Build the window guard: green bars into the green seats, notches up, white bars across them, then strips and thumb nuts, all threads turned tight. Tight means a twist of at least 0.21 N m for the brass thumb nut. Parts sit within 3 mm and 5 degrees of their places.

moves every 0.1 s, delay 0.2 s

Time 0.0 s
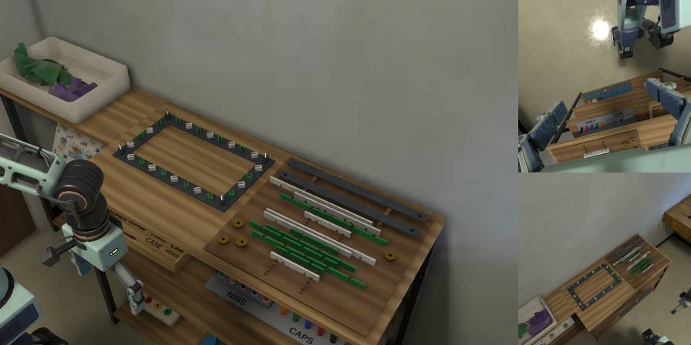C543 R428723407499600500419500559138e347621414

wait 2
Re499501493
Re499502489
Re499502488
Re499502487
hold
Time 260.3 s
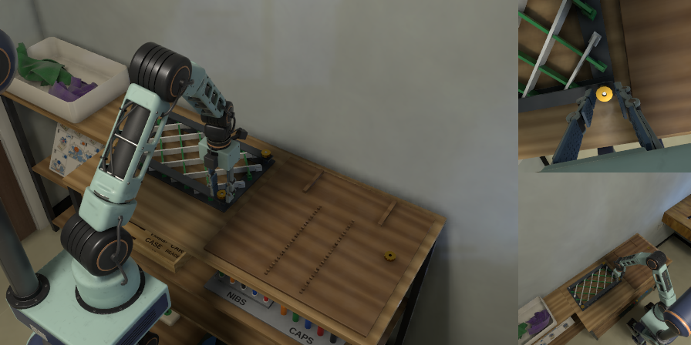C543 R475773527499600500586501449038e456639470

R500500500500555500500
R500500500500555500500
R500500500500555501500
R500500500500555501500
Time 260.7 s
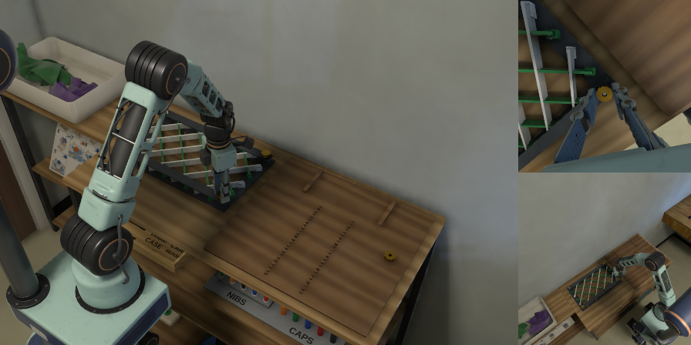C543 R475773527499600500527500404029e452638472

R500500500499554500500
R500500500499554500500
R501500500499555500500e483500510
R500500500499555501500
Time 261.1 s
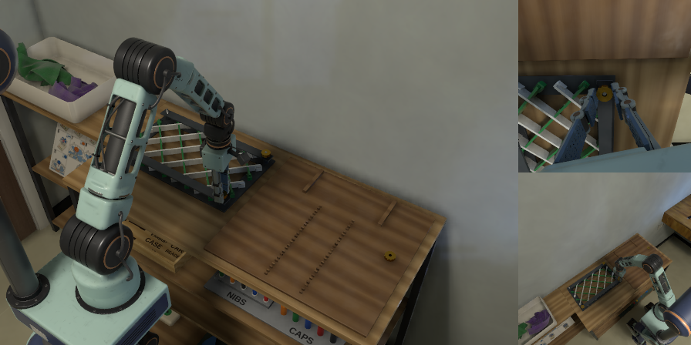C543 R475774527499600500448500415028e447638475

R500500500499555501500
R500500500499556501500
R500500500499555501500
R500500500499554501500
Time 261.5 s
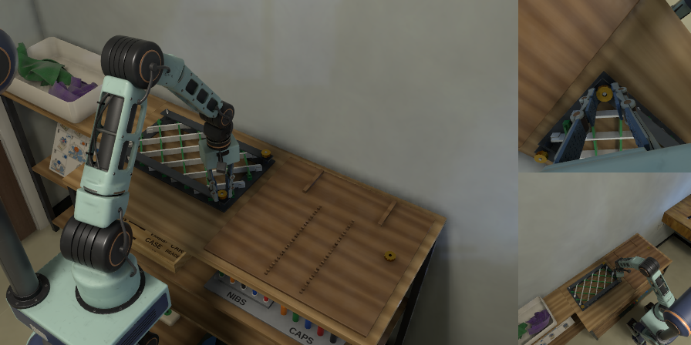C543 R475774527499600500402499482028e440638479

R500500500500554501500e483504510
R500500500500554501500
R500500500500555501500
R500500500500555501500
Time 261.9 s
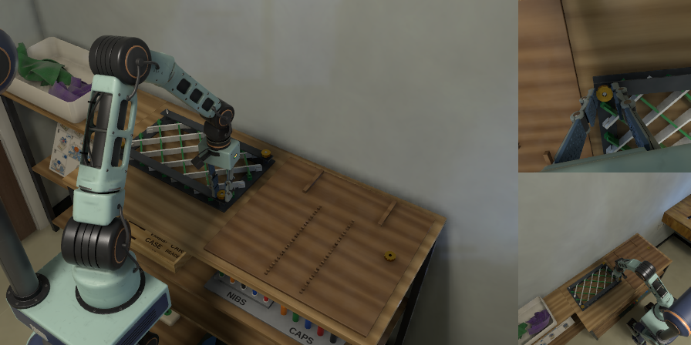C543 R475774527499600500420499560028e433640484

R500500500500555501500
R500500500500554501500
R500500500500555500500
R499500501500554500500e481509511
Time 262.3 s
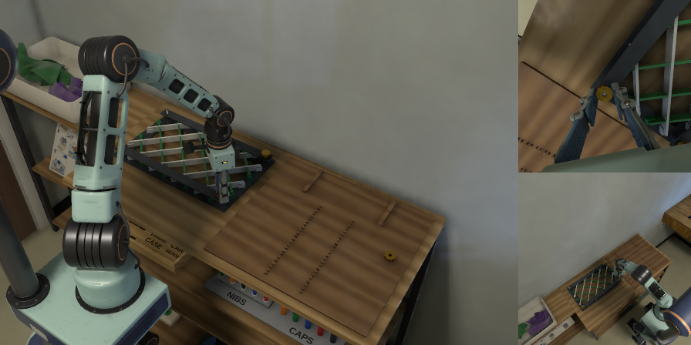C543 R475774527499600500490500600028e426642487

R499500501500555500500
R499500501500554500500
R500500501500555501500
R500500501500556501500
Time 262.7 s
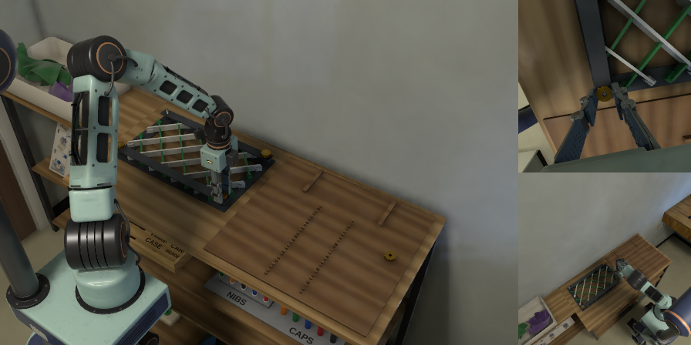C543 R475774526499600500566500575028e419646492

R500499501499554501500e481514512
R499499501499555501500
R499500501499555501500
R500500501500551500500
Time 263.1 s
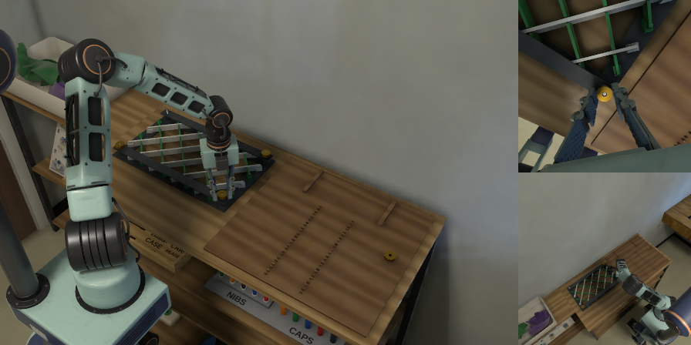C543 R475774526499600500600501501028e411652497

R500499502500532500500
R500499501500507500510
R500499501500479500500
R500500500500456500500e512490493
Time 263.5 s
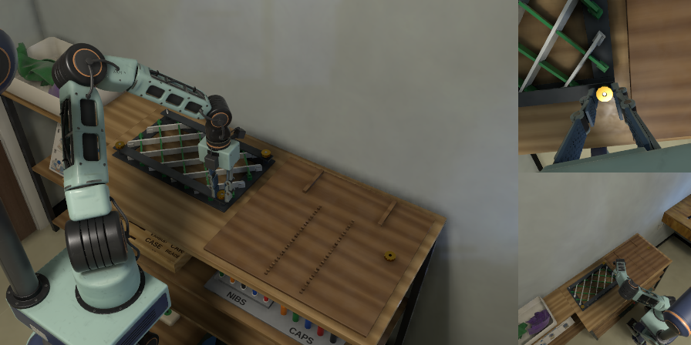C543 R475774527499600500589501455030e407655499

R501501500500447500500
R500500499500445500500
R500500499501445500500
R500500499501445500500
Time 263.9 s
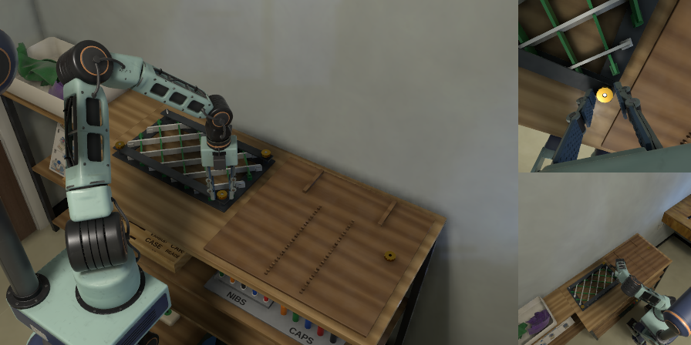C543 R475774527499600500596501527038e413650495

R500500500500445499500
R500500500500446499500e514491492
R500500500500445500500
R500500500500446500500
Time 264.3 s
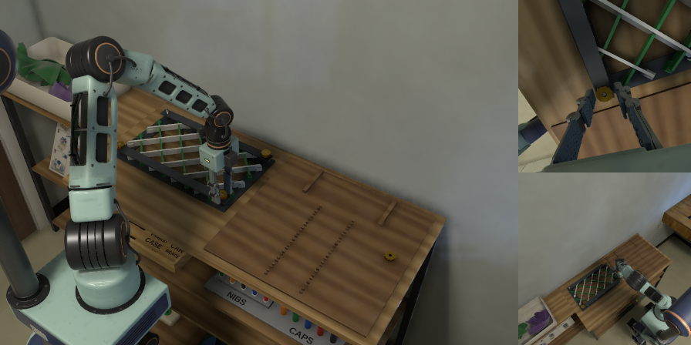C543 R475774527499600500545500589038e421645491

R500500500500445500500
R500500500500446500500
R500500500501445500500
R500500500501445500500
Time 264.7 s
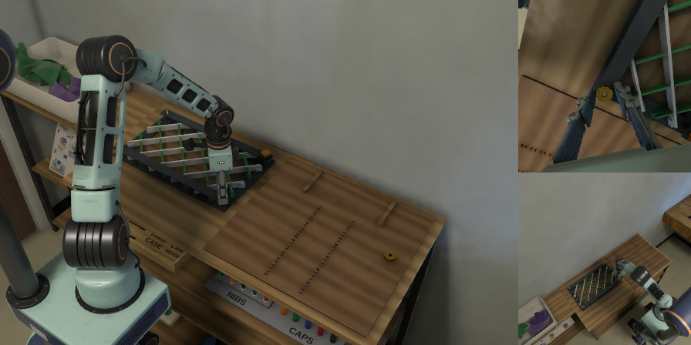C543 R475774527499600500465500594038e428642486

R500500499500444500500e513496492
R500499500500446499500
R500500500500446500500
R500500500500446500500
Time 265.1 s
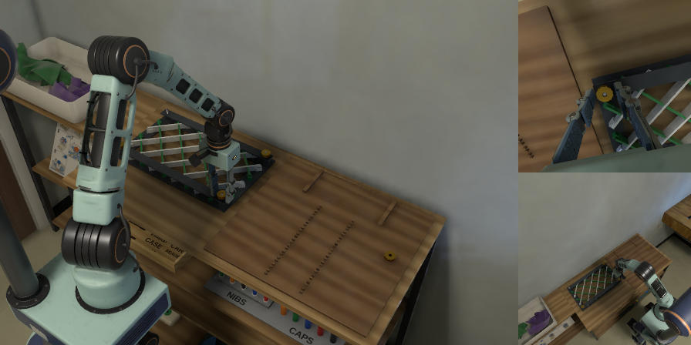C543 R475774527499600500407499536038e435640482

R500500500501445500500
R500500499501446500500
R500500499500444500500
R500500500500445500500
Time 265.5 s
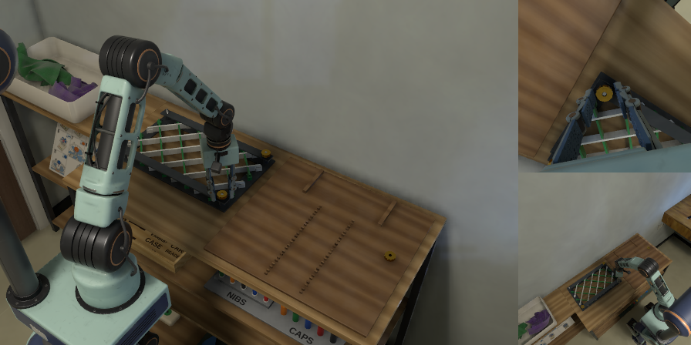C543 R475774527499600500410499456038e442638478

R500500501501445499500e512500493
R500500500501446500500
R500500500500446500500
R501500500500446500500
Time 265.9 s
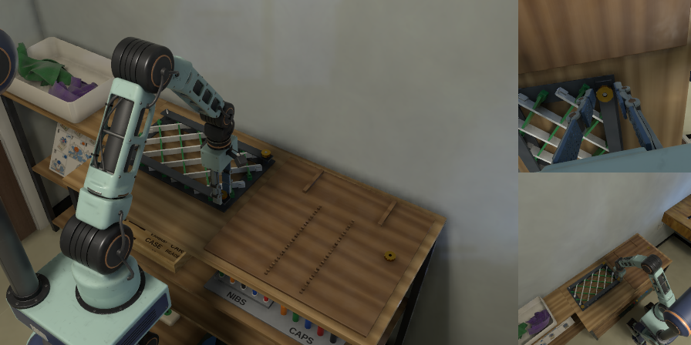C543 R475774527499600500472500404038e448638475

R500501499501447500500
R499501499501446500500
R500500500500446500500e512502494
R500500500500449499500
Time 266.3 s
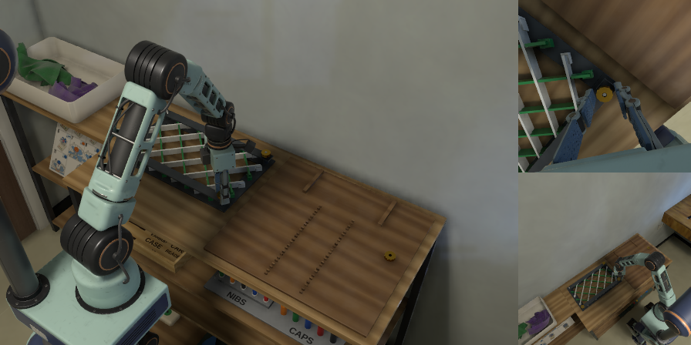C543 R475774527499600500551501414038e455639471

R500500500501469500500e511502493
R500500500500488500500
R500500500500498500500
hold
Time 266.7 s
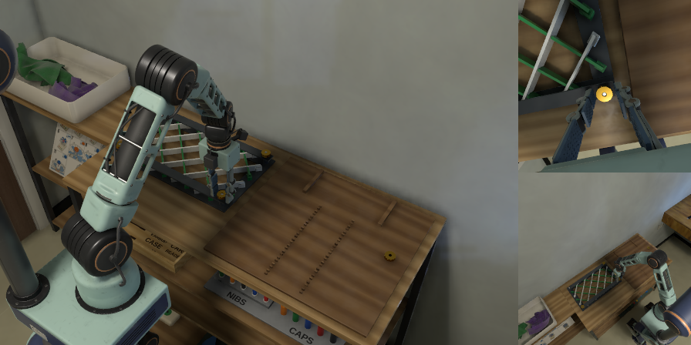C543 R475774527499600500586501449038e459640469

R500500500500505500461
R500500500500524500500
R500500500500544500500
R500500500500553500500
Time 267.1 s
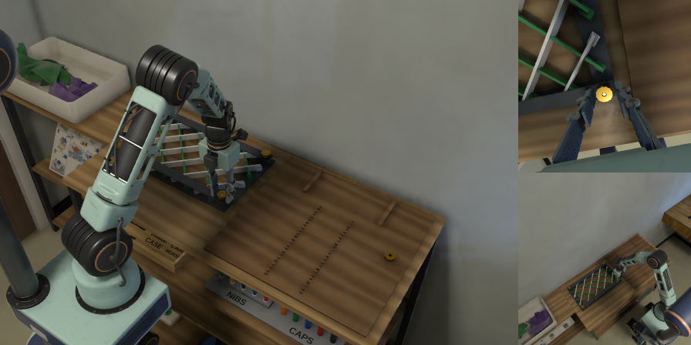C543 R475774527499600500577501436032e458640470

R500500500499554501500
R500500500499555501500
R500500500500555500500
R500499500500555500500
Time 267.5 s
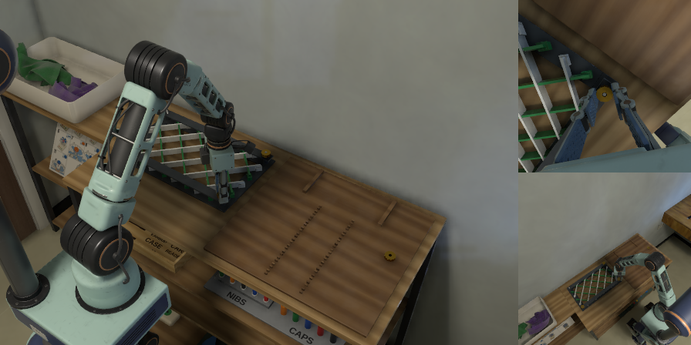C543 R475774527499600500507500400028e452639473

R500499500499555500500
R500499500499555500500
R500499500499555501500e483501510
R500499500499555501500
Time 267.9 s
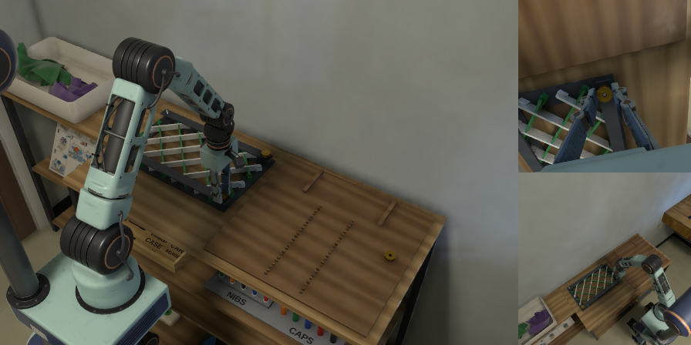C543 R475774527499600500431500427028e446638476

R500499500499556501500
R500499500499555501500
R500499500499554501500
R500499500499554501500
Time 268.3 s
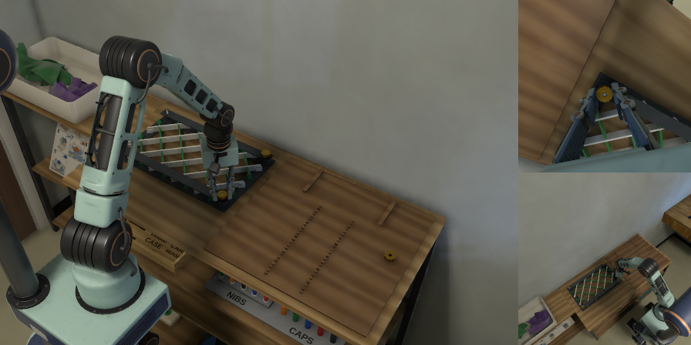C543 R475774527499600500400499502028e439639480

R500499500500554501500
R500499500500555501500
R500499500500555501500e482505511
R500499500500555501500
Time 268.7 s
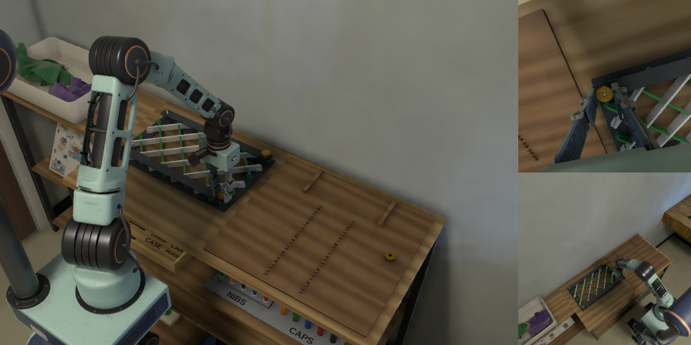C543 R475774527499600500434499575028e433640484

R500499500500554500500
R499499500500555500500
R499499501500555501500
R499499501499555501500
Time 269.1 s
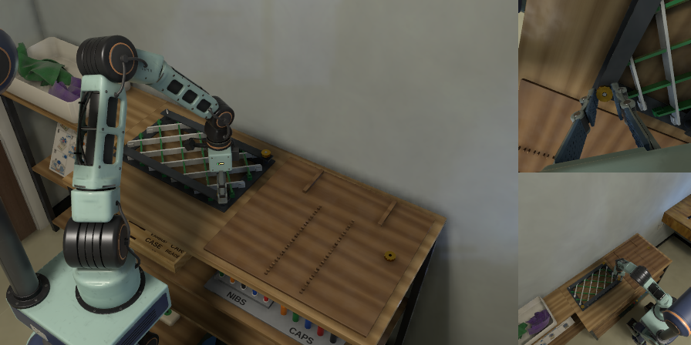C543 R475774526499600500511500599028e425643488

R499499501499554500500
R499499501499555500500
R500499501500554500500e481512511
R500499501500555501500
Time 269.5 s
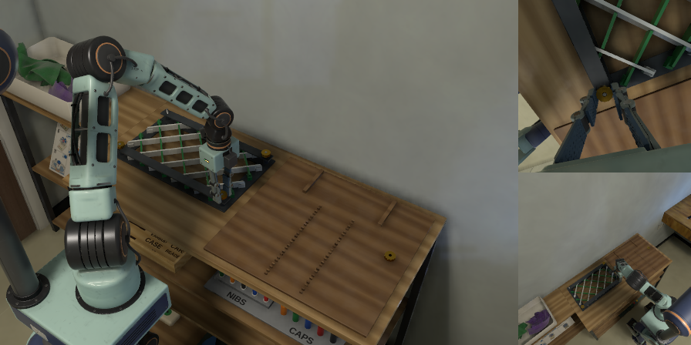C543 R475774526499600500580501559028e418647493

R500499501500555501500
R500499501500554501500
R500499501500552500500
R500499502500532500500e488511507
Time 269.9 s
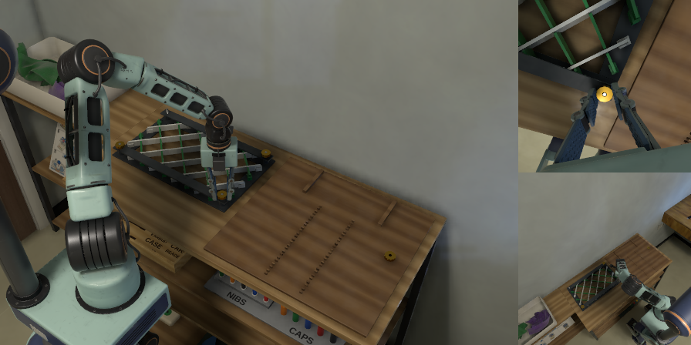C543 R475774526499600500598501481028e411652497

R500499501500508500510
R500499501500479500500
R500499501500456500500
R500500499500445500500
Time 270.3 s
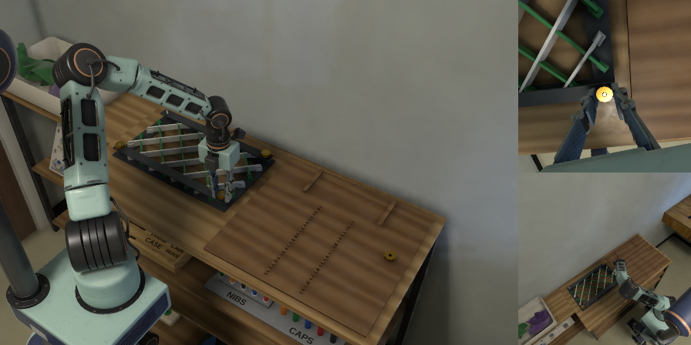C543 R475774527499600500594501466035e409654498

R500501499500445500500
R500500500500445499500
R500500500500446499500
R500500499500446500500e515491491
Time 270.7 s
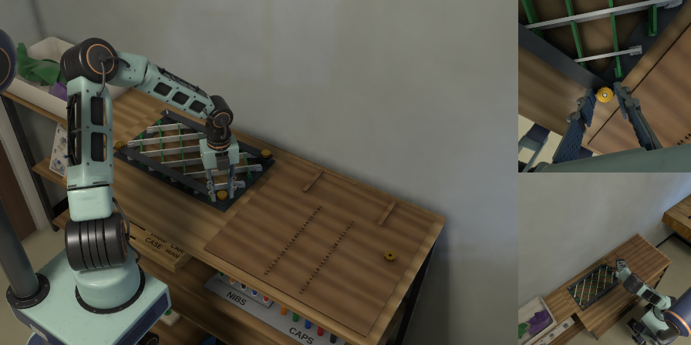C543 R475774527499600500588501547038e417648493

R501500499500445500500
R500500500500445500500
R500500500501446500500
R500500500501446500500
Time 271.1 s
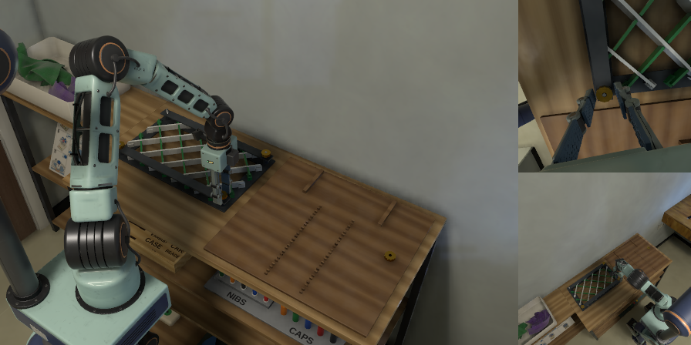C543 R475774527499600500525501597038e424644489

R500500499500445500500
R500500500500446499500
R500500500500446499500
R500500500500446500500e514496492
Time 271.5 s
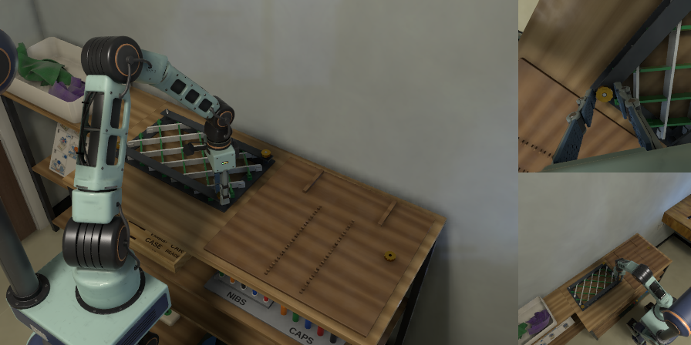C543 R475774527499600500446500584038e431641485

R501500500500446500500
R500500500500445500500
R500500500501445500500
R500500500501445500500
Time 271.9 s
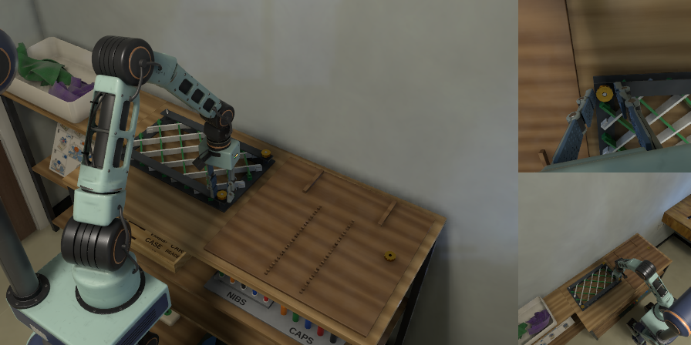C543 R475774527499600500401499517038e438639481

R500500499500446500500e512499493
R500500499500446500500
R500500500500446500500
R500500500500447500500
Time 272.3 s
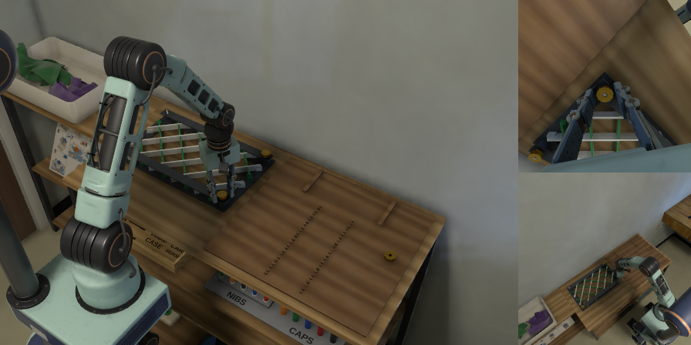C543 R475774527499600500422499438038e444639477

R500500500501446500500
R500500500501446500500
R500500500501445499500
R500501500500446499500
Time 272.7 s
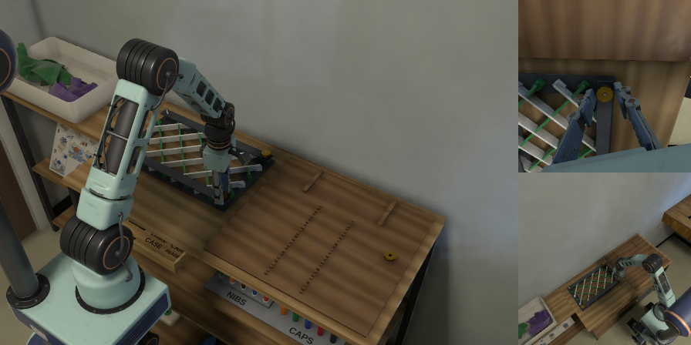C543 R475774527499600500492500400038e451639473

R500501499500445500500
R500500500500445500500e514502493
R500500500501448500500
R499500500501469500500
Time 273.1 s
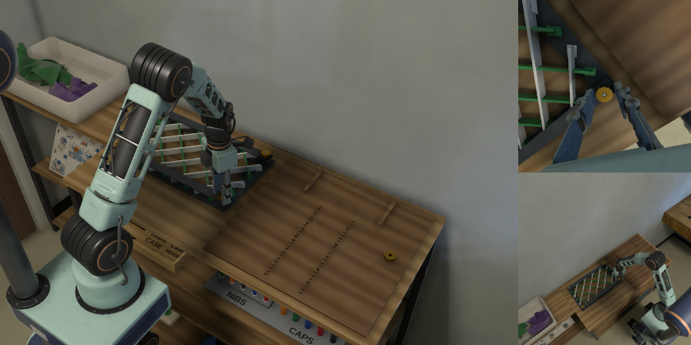C543 R475774527499600500568500427038e457640470

R500500499500489500500
hold
hold
R500500500500524501462
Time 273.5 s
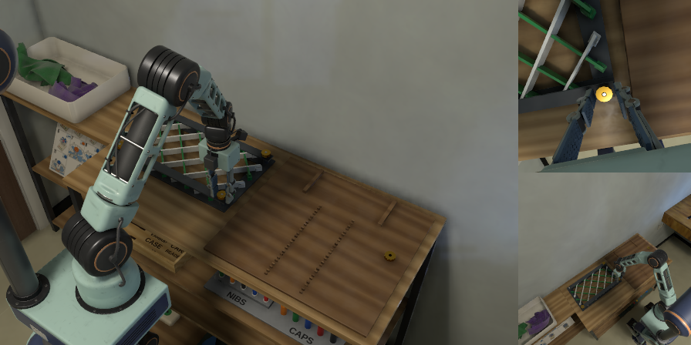C543 R475774527499600500586500449038e460640469

R500500500500547501500
R500500501500555500500
R500500500499554500500
R501500500499554500500
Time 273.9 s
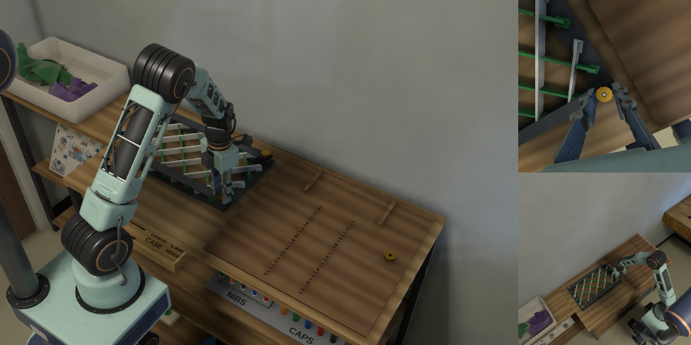C543 R475774527499600500546501411028e456639471

R501500500499556500500
R501500500499555500500
R501500500499554500500
R501500500499554500500
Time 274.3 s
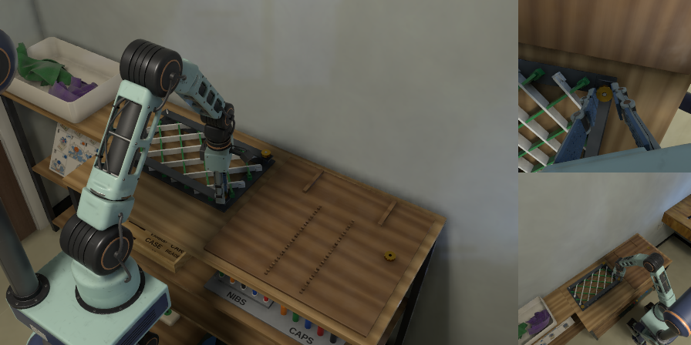C543 R475774527499600501466500406028e450639474

R501500500499555501500
R501500499499555501500
R500499499499554501500
R500499499499555501500e482502511
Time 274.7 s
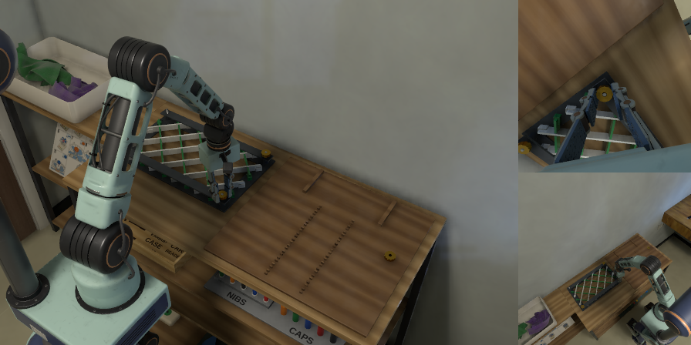C543 R475774527499600501408500461028e444639478

R500499499499554501500
R500499499499554501500
R500499500499555501500
R500499500499555501500
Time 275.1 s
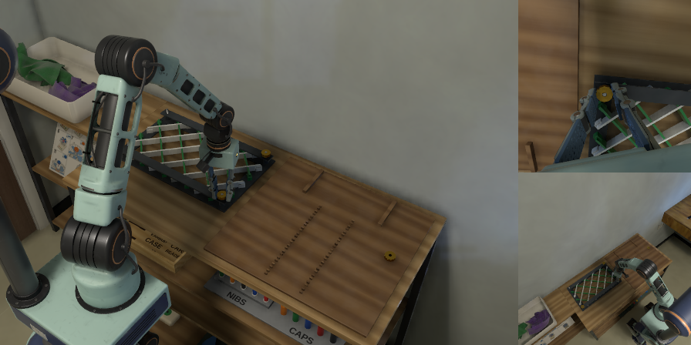C543 R475775527499600501409499541028e436639482

R500499500499554501500
R499499500500555501500
R499499500500554500500
R499499500500554500500
